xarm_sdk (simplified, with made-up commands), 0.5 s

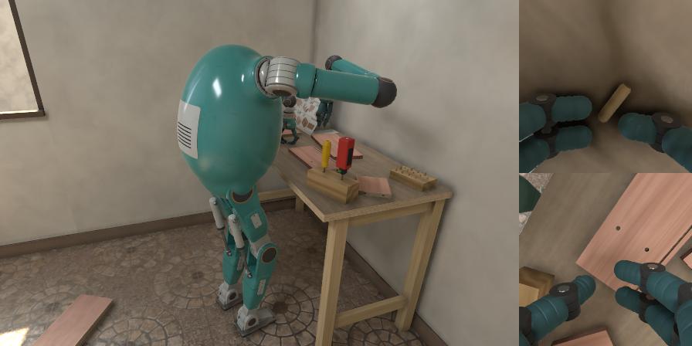R 343 -101 970, -13 7 -99, 92 39 -9, 14, tips 0 -16 145, 12 15 146, -12 15 147. L 436 229 759, -1 0 -100, 40 -91 -1, 17, tips 0 18 129, 12 -17 130, -12 -17 130. Base. Camera -623 -1047 1325, 52 75 -41, 83 -56 1
right.set_servo_cartesian([343.5, -101.3, 969.6, -174.8, -6.4, 112.4])
right.set_gripper_position(95)
right.move_thumb(0.0, -16.3, 145.2)
right.move_index(11.5, 14.8, 146.5)
right.move_middle(-11.5, 14.9, 146.8)
left.set_servo_cartesian([435.7, 229.2, 758.7, -179.7, 0.3, 23.8])
left.set_gripper_position(117)
left.move_thumb(0.0, 17.5, 128.9)
left.move_index(11.5, -17.3, 130.0)
left.move_middle(-11.5, -16.8, 130.1)
base.move(0.0, 0.0, 0.0)

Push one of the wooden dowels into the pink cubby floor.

right.set_servo_cartesian([343.6, -101.3, 970.0, -174.8, -6.4, 112.4])
right.set_gripper_position(98)
right.move_thumb(0.0, -16.4, 145.2)
right.move_index(11.5, 15.4, 146.9)
right.move_middle(-11.5, 15.4, 146.6)
left.set_servo_cartesian([435.8, 229.5, 758.2, -179.6, 0.3, 23.8])
left.set_gripper_position(21)
left.move_thumb(0.0, 11.0, 129.4)
left.move_index(11.5, -8.7, 130.6)
left.move_middle(-11.5, -8.2, 130.7)
base.move(-0.1, 0.0, 0.0)
